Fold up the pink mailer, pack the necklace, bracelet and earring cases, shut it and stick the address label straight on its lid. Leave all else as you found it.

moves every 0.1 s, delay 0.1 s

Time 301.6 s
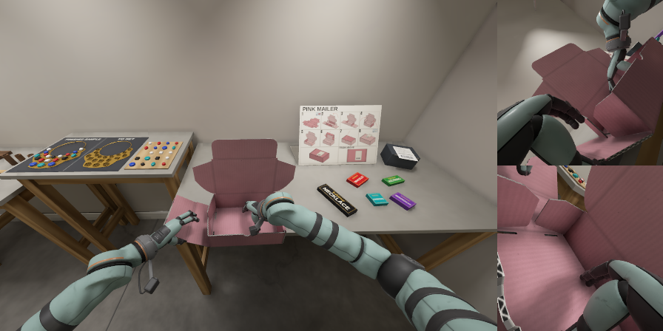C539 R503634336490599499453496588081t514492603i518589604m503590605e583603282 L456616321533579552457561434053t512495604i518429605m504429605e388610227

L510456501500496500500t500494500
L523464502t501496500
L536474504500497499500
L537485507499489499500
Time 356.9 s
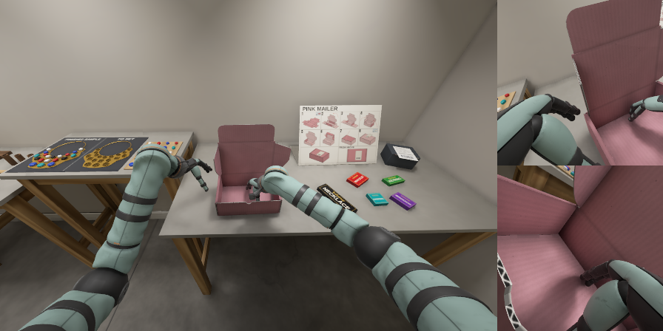C539 R505634366490599499461497592081t513492603i518589604m504590605e572593293 L465600356550587503509498400081t513511603i518411604m503410605e423608277

R501472496 L509494474500502502500
R500453495t500498501m499500500 L527494482502508507500
R504446494499501502500t500496500m499504499 L544498498503514513500
R522454496498505506500 L548509513503516517500
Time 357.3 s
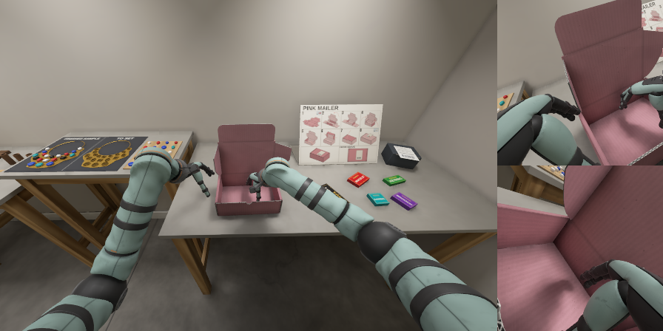C539 R506620364489599498461497592081t513492604i518589604m504586606e576587294 L473599349543590501501501400081t513511603i518411604m503410605e426607278

R540466500496510511500 L545520522504517518500
R551478502495513515500 L540527526504517517500
R557486503494515516500 L533531526504515515500
R558489503494516517500 L521539521503510510500
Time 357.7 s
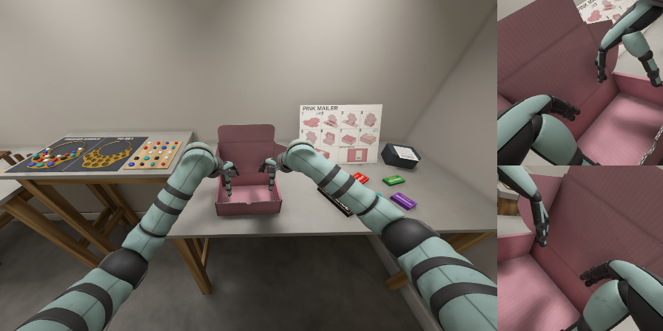C539 R520607364474597496474497597081t513490603i518589604m503589605e587585291 L489607357521598497478502402081t513511603i518411604m503410605e434601284

R557489504495515516500 L510546515502505505500
R552486511496511511500 L502544510
R543484520498506506500 L499538506e500504497
R518491528499503503500 L497530503e495501499
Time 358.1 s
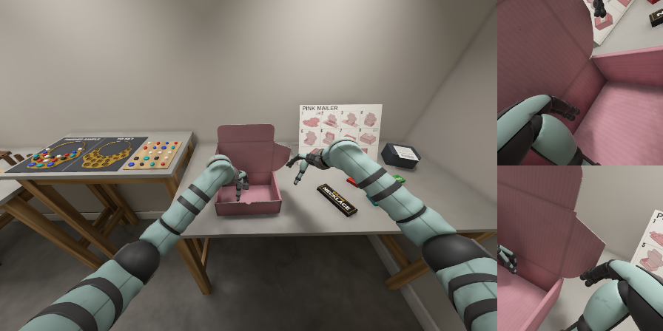C539 R546601369451587497496502600081t513490603i518589604m503589605e601583284 L495628365510599498468501405081t513511603i518411604m503410605e439600286

R493500530 L497521501e497501499
R477504518 L498511499e500501499
R472505501
R480505484
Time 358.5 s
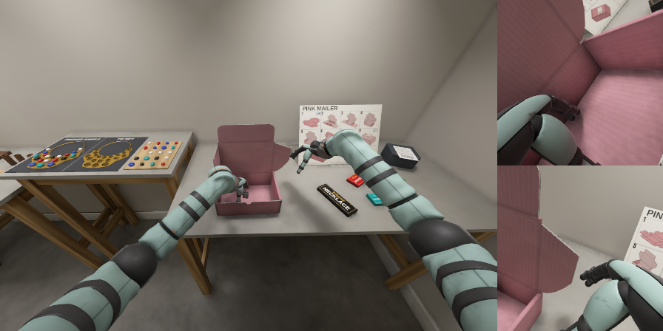C539 R545601378450586497498503600081t513490603i518589604m503589605e594581290 L495634366511599500468504405081t513511603i518411604m504410604e438600286

R490502471
R489499466
R481498468
R472497476 Lm500500502
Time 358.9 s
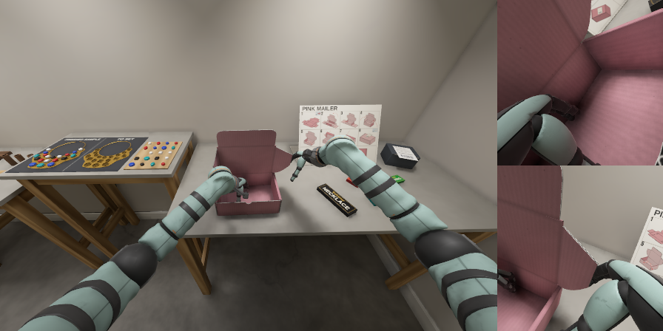C539 R538602368450587498498502600081t513490603i518590604m503589605e598585285 L494634367511599500469504405081t512511603i518411604m503410604e438600286

R465496486i501498501
R461496497i502497501
R462496508
R467497518i503497501
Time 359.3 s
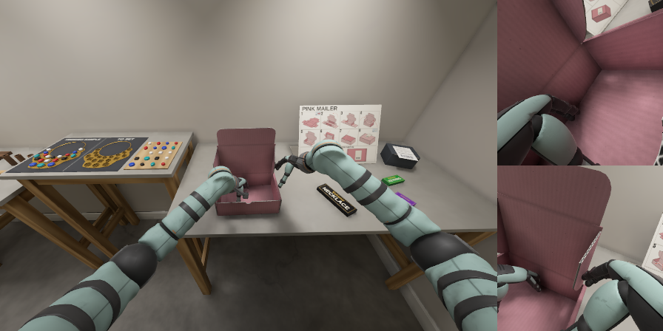C539 R525601362450587498499502600081t513490603i516591603m503589605e595587287 L494634367511599501469504405081t512511603i518411604m503410605e438601286

R475499523 Lm501500501
R486500515 Lt501500500
R497499503i502501500
R509498490i501502500
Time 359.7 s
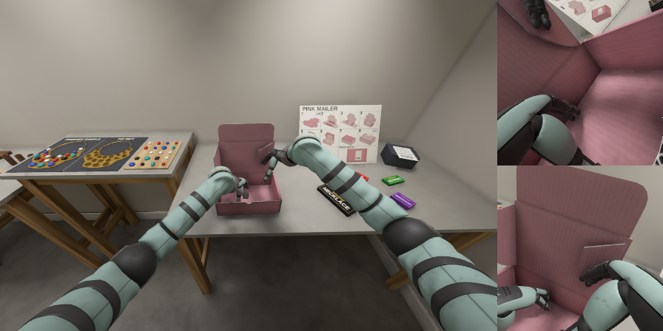C539 R515600369450587497498503600081t513490603i518587605m503589605e585585293 L495634367511599501469504405081t513511603i518411604m504410605e438601286

R520499481
R530499480i500502499
R537499483i500502499 Lm499500501
R536499491
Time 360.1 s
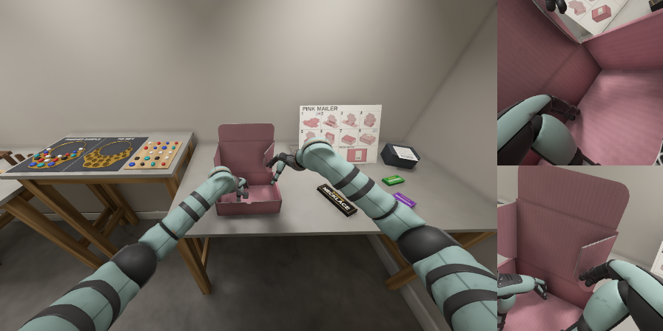C539 R523600362450587498498502600081t513490603i519587605m503589605e593586288 L495634367511599501469504405081t513511603i518411604m504410605e438601286

R531499499i499503499
R518499502 Lt500499500
R506500501
Lt500498500
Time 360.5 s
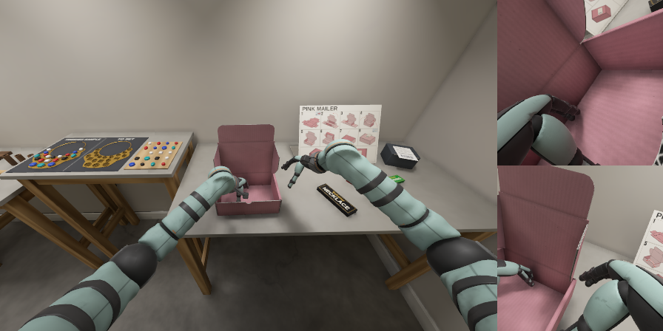C539 R535600360450586497498502600081t513490603i518588605m503589605e602586283 L494634367511599501469504405081t513511603i518411604m503410605e438601286

R499499500
Lt500497500
hold
Lt501496501
Lt501496501
Lt501495501
hold
Lt501496500m500501501
hold
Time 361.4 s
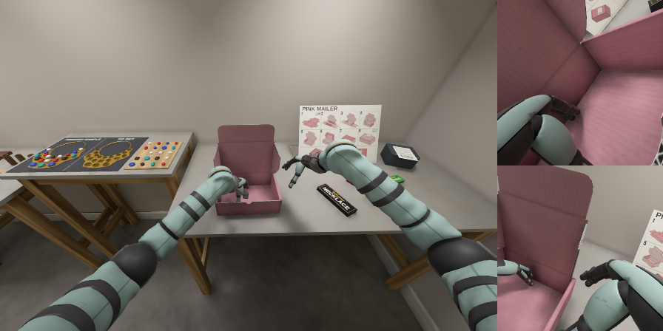C539 R536600360450587497498502600081t513490603i518589604m503589605e602586283 L494634367511599500468504405081t513509603i518411604m503410605e438600286

hold
Lt500498501
hold
hold
Lm500501501
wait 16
Lm499501501
hold
hold
hold
Lm500501501
hold
hold
hold
hold
hold
hold
hold
Lt501498500
hold
hold
hold
hold
hold
hold
hold
hold
hold
Lm500502501
hold
hold
hold
hold
hold
Lt500498500
hold
hold
hold
hold
Lm499502502
hold
hold
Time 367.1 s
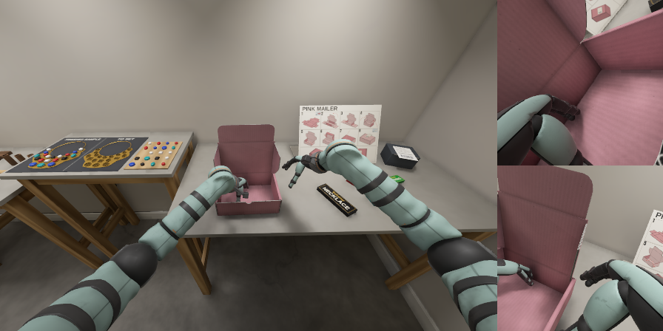C539 R536600360450587497498502600081t513490603i518589604m503589605e602585283 L494634367511599500468504405081t513508602i518411604m503410605e438600286

hold
Lm500503501
Rt500504501i500499500m500499500
R511501501499506497500t500505502 L499496499
R526503501497514494500t500503501i500498501m500496500 L498481499498500500500
R536505500495519492500i500497501 L495461496500500500500t500502501m500502500
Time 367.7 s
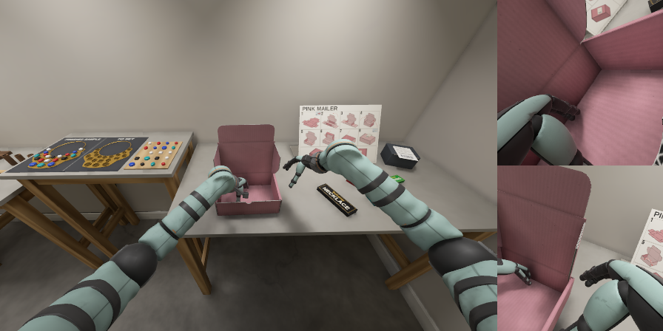C539 R538600360452587498502503600081t513492604i518588604m503589605e603585282 L494633366510599500469503405081t513507603i518411604m503411606e438600286

R542506498494522490500 L489448488503500500500t500504501m500499499
R544508498494523489500 L481447481505500499500m500498499
R544510499495523489500 L473451476507499499500
R543512501495523489500 L467455474508499500500
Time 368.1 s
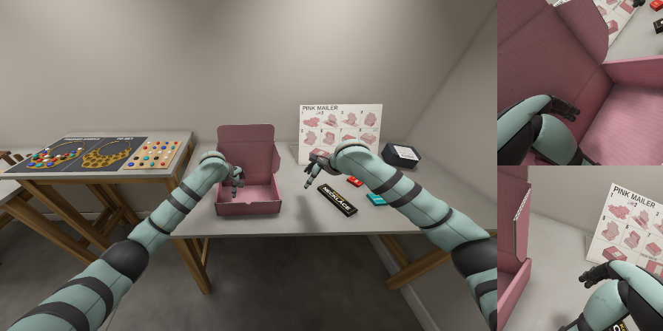C539 R558605360466594505538509592079t513493604i518585605m503585605e610579278 L488611361511599506469509405081t513510603i518411604m503411606e428599285

R541512501494524489500 L465457473509499500500
R539509501494524489500 L465458474510499500500
R535505501494523489500 L464457476510499500500
R532501501494523489500 L463455481510499500500
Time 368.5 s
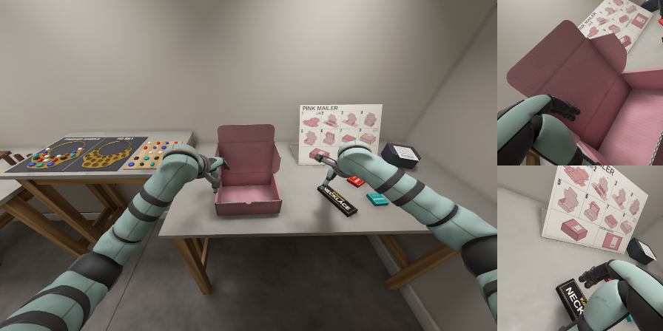C539 R575610361481598506566508575079t513493604i518585605m503585605e610577279 L476595351511598519470522407081t513510603i518411604m503411605e418600281

R529500502494523489500 L463454486510498499500
R523505502495519491500 L463453491510498499500
R514513501497512494500 L463452497511498498500
R507512500499507496500 L464452500513498497500
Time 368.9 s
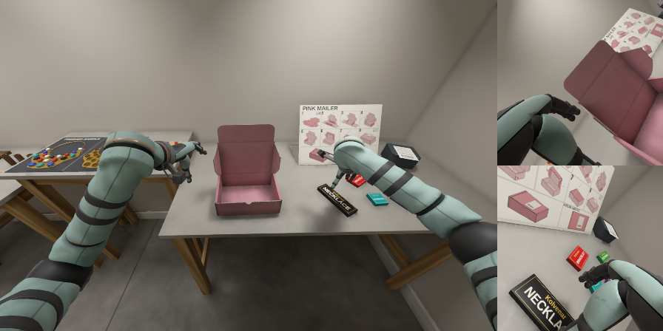C539 R590612362498600501588502547079t513493604i518585605m503585605e605576284 L458572346512592536473538412081t513510603i518411604m503411605e404593278

L465452500515498497500
L465454499516498497500e489495495
L466457497517498496500e493500494
L470464496515498495500e494502493
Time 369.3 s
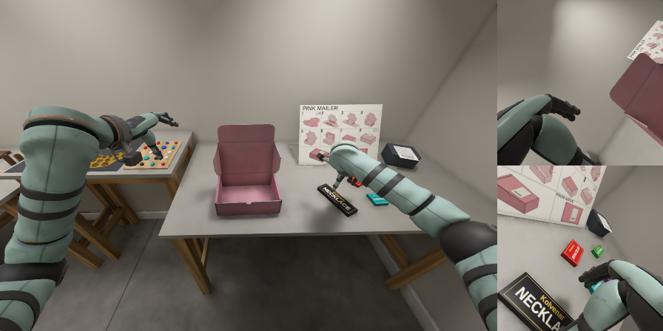C539 R591615362500600500590499544079t513493604i518585605m503585605e604576285 L444554347515583554477556420081t513510603i518411604m503411605e399590277

R500499499 L477472495512498496500e497503495
L487483496508499498500
L495493498
hold
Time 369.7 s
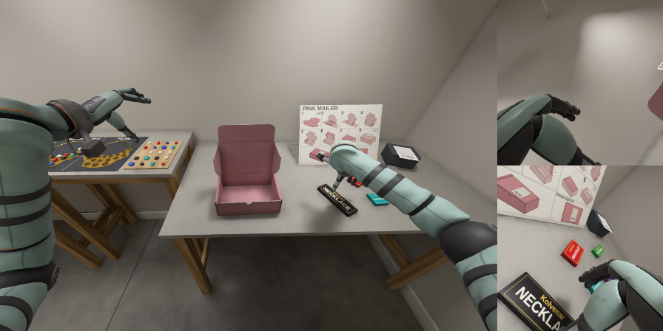C539 R591615362500600500590499544079t513493604i518585605m503585605e604576285 L435542346518571568482570431081t513510603i518411604m503411605e396590274

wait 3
R500498498
L500499498
R500498498
L500498498
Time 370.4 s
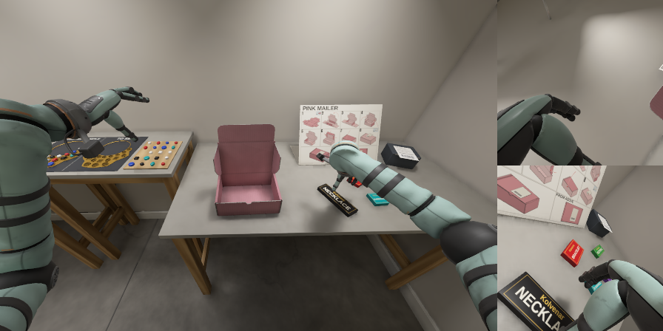C539 R591615362500600500590499544079t513493604i518585605m503585605e604576285 L434542346518571569482571432081t513510603i518411604m503411605e396591274

hold
hold
R500513499t500505500i500496500m500496500
R499528499t500506500i500495500m500495500
R499531499t499506500i500496500m500495500
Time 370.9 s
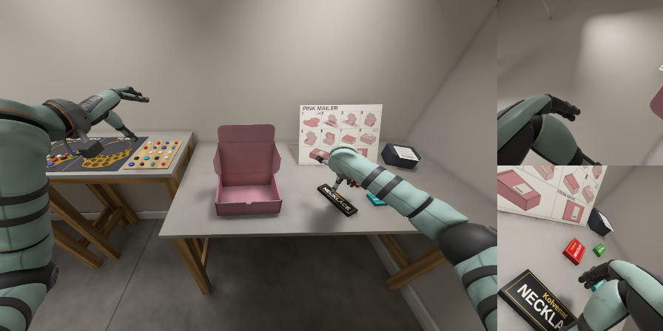C539 R591619362500600500590500544075t513496604i518583606m503583605e604577284 L434541345518571569482571432081t513510603i518411604m503411605e396590274

R499529499t499505500i500496500m500495500
R500524498t500506500i500496500m500495500
R500518498t500506500i500496500m500495500
R500509498t500506500i500496500m500495500
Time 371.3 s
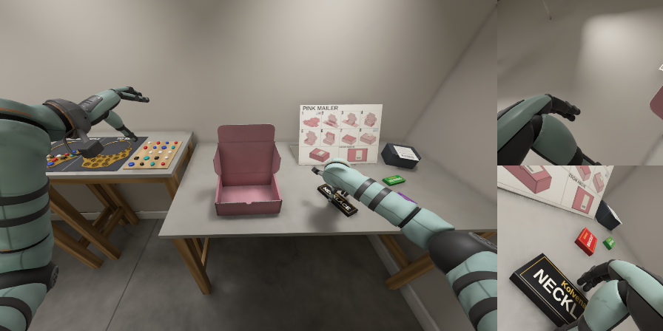C539 R591631362500600500590500544062t513503604i518577606m503577605e602583283 L434541345518571569482571432081t513510603i518411604m503411605e396590274

R500502499t500505500i500496500m500495500
R500499499t500505500i500496500m500495500
Rt500505500i500496500m500495500
Rt500505500i500496500m500495500
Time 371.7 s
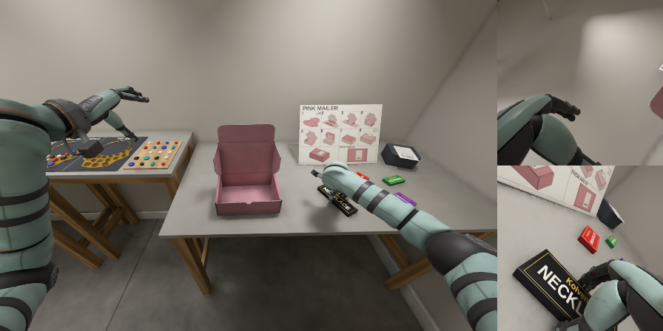C539 R591633362500600500590499544051t513509604i518573606m503571605e602584283 L434541345518571569482571432081t513510603i518411604m503411605e396591274

Rt500499500i500496500m500498500
Rt500499500i500495500m500501500
Rt500501500i500500499m500499500
Rt500510499i500497499m500497499
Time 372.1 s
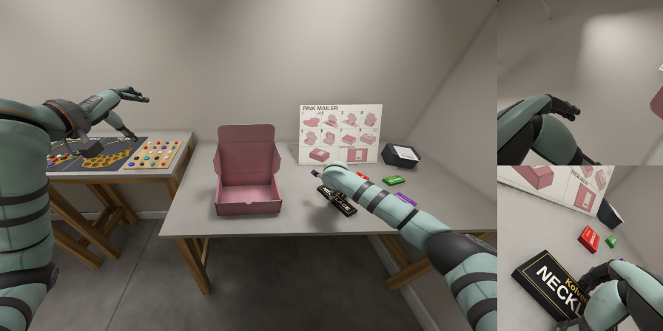C539 R591633362500600500590499544049t513508604i518569606m503570605e602584283 L434541345518571569482571432081t513510603i518411604m503411605e396591274

Rt501519498i500492499m500494499
Rt501522496i500488499m500492498
Ri500487499m500492499
R499496499t501520496i499486498m500490498
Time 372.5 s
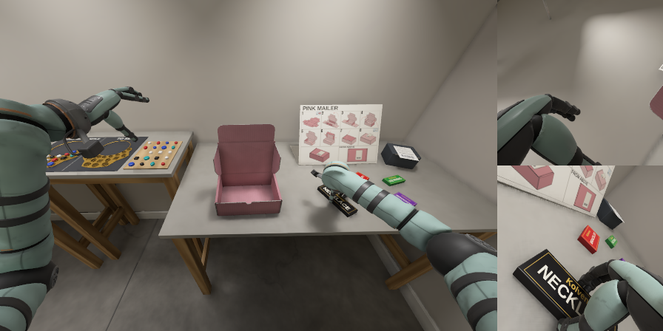C539 R591633362500600500590499544044t513512604i518569605m503569605e602584283 L434541345518571569482571432081t513510603i518411604m503411605e396591274

R496483498500498500500
R490469496500496500500
R473465492499490499500
R455468488499484498500
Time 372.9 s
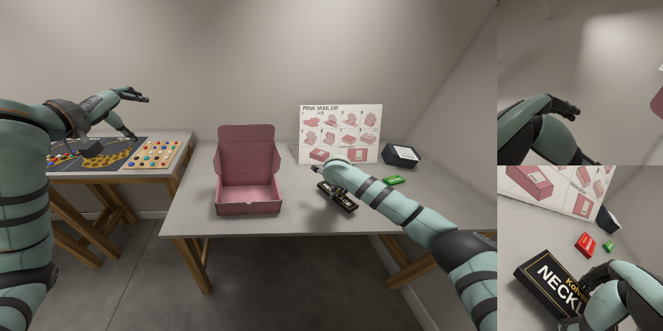C539 R585623360501600500586499551044t513512604i517568605m503568605e603581283 L434541345518571569482571432081t513510603i518411604m503411605e396591274

R446473486499480498500
R443478485499479499500
R442481485500478500500
R441484486500477501500
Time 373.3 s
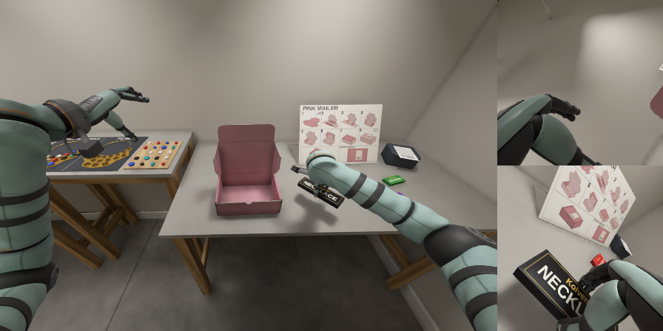C539 R564614355503600500569497572044t513512604i517568605m503568605e601581286 L434542346518571569482571432081t513510603i518411604m503411605e396591274

R440487488500477502500
R439489492501476503500
R439492499500476503500
R440494506500477502500
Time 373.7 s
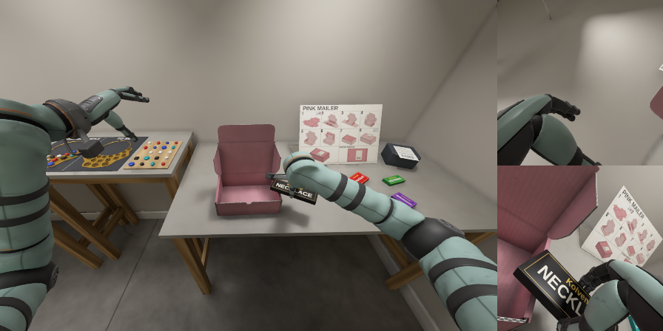C539 R537610352501600502539498592044t513512604i517568605m503568605e593582290 L434542346518571569482571432081t513510603i518411604m503411605e396591274

R441498513500478501500
R442502519499480501500
R446511522499481500500
R453521522500483500500
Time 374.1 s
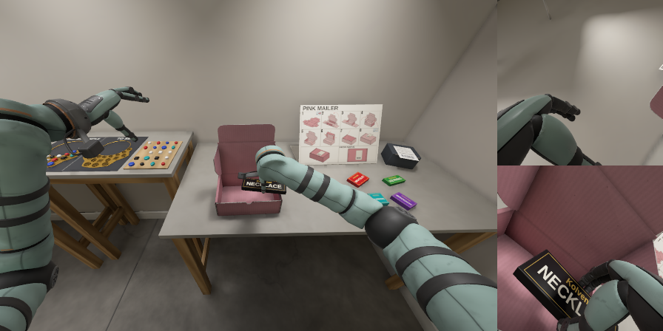C539 R512610358500600500509500600044t513512604i517568605m503568605e576581297 L434542345518571569482571432081t513510603i518411604m503411605e396590274

R469533515501489500500
R485542507501494501500e483511496
R496538502e492512495
R500527500e495510496
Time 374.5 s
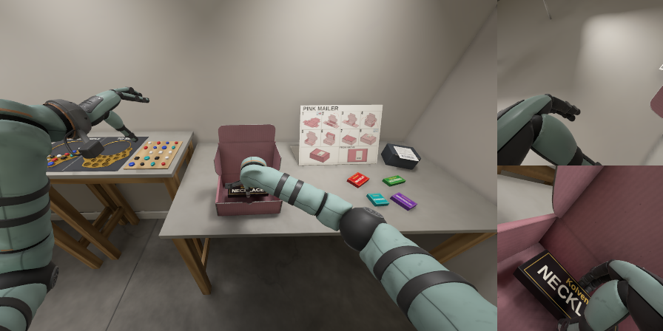C539 R500626364500600499494501600044t513512604i517568605m503568605e563583298 L434542346518571569482571432081t513510603i518411604m503411605e397591274

R501516499501500500500
R501506499
R501501499
hold
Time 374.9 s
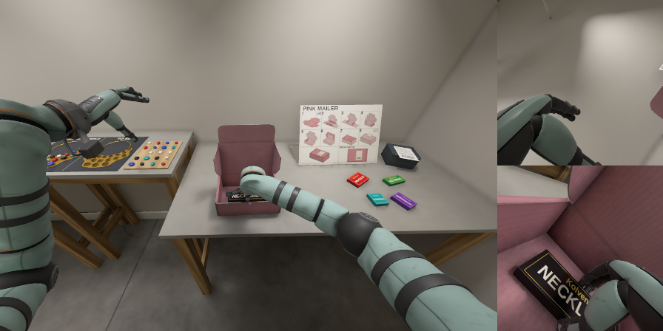C539 R500633364500600500494500600044t513512604i517568605m503568605e562586296 L434542345518571569482571432081t513510603i518411604m503411605e396591274

hold
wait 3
R502498499t500521496i500487499m501492499
hold
hold
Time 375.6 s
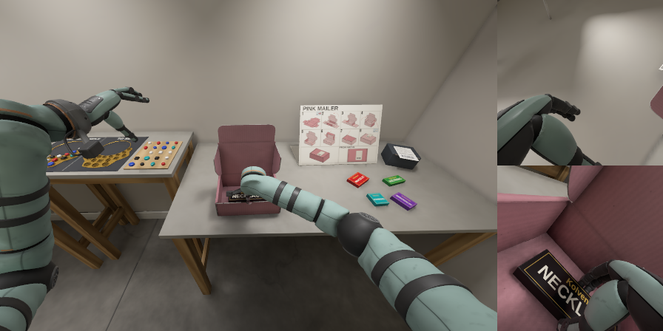C539 R500633365500600500494500600044t512512604i517568605m503568605e562586296 L434542346518571569482571432081t513510603i518411604m503411605e396591274

hold
Rt500511498i500493499m500495499
Rt501500500i499500500m499500500
Rt500499500i500501500m500501500
Rt500499500i500502500m500502500
Rt500499500i500502500m500502500
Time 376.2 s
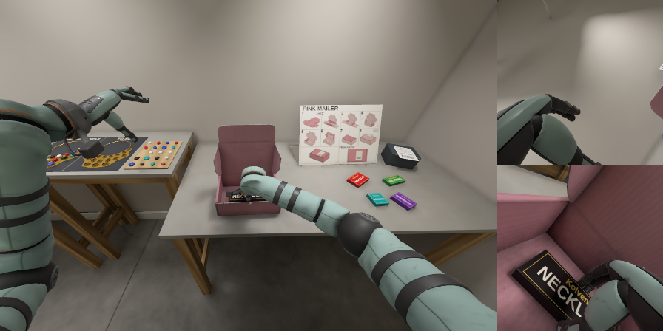C539 R500633365500600500494500600048t512509604i517570605m503570605e562586296 L434542346518571569482571432081t513510603i518411604m503411605e396591274

Rt500498500i500503500m500503500
Rt500491500i500508500m500508500
Rt500487500i500513500m500513500
Rt501484499i500514499m500516499
Rm500510500
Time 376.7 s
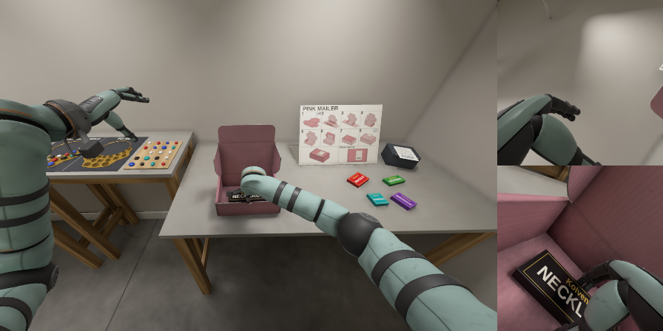C539 R500633365500600500494500600069t512499605i517581606m503581606e562586296 L434542346518571569482571432081t513510603i518411604m503411605e396591274

Ri500505499
hold
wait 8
R501489499
R501474498
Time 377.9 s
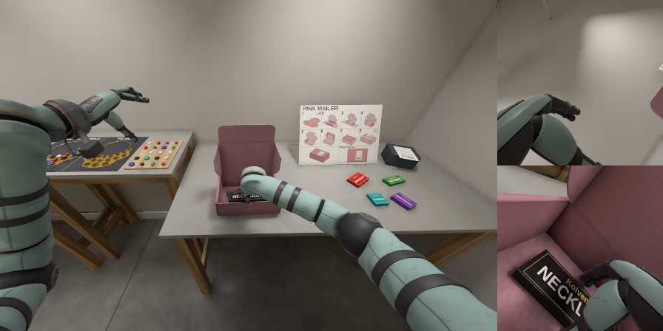C539 R500632365500600500494500600081t513491603i518588604m503588606e562586297 L434542346518571569482571432081t513510603i518411604m503411605e396591274

R507462495
R518455489
R530459481
R542470475e545494494
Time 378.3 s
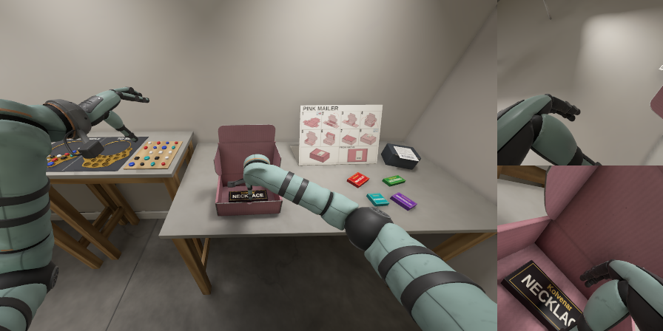C539 R503618362500600501494499600081t513491603i518588604m503588606e568582298 L434542345518571569482571432081t513510603i518411604m503411605e397591274

R550482473e551496488
R554488476
R557492482499499500500
R559496488
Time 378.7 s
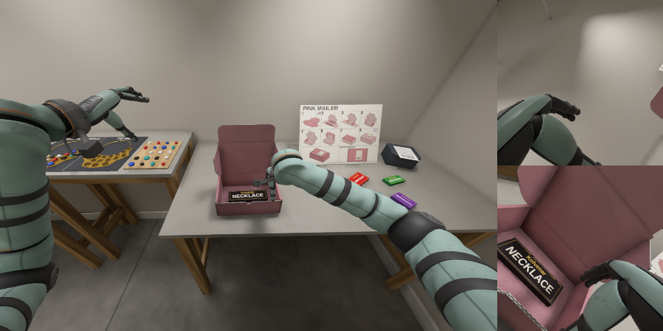C539 R523609352500600501494499600081t513491603i518588604m503588606e589580292 L434542345518571569482571432081t513510603i518411604m503411605e396591274

R559499495
R559501502
R559501507
R559502510
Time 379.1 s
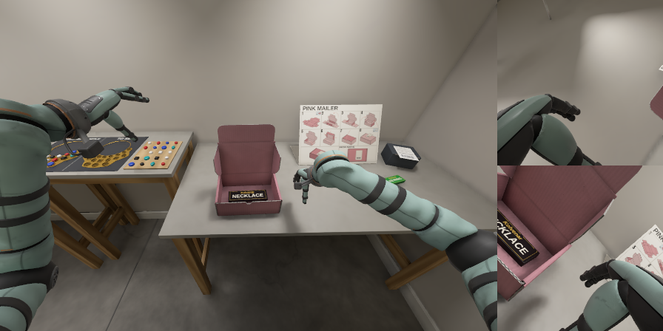C539 R549608350500600501493499600081t513491603i518588604m503588606e608578281 L434541346518571569482571432081t513510603i518411604m503411605e396591274

R558502511
R557502511
R557501511
R558500510
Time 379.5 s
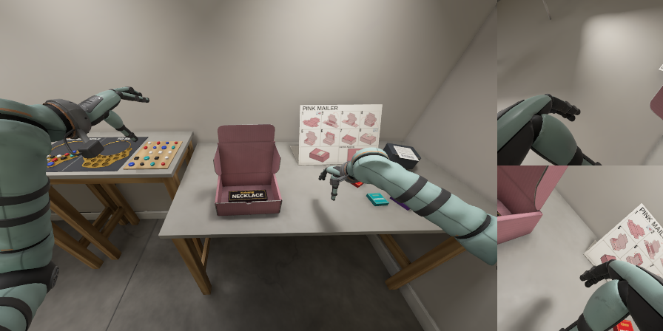C539 R575610355500600500493500600081t513491603i517588604m503588606e618575271 L434542346518571569482571432081t513510603i518411604m503411605e396591274

R558499508
R558498507500499499500
R558497506
R558498505
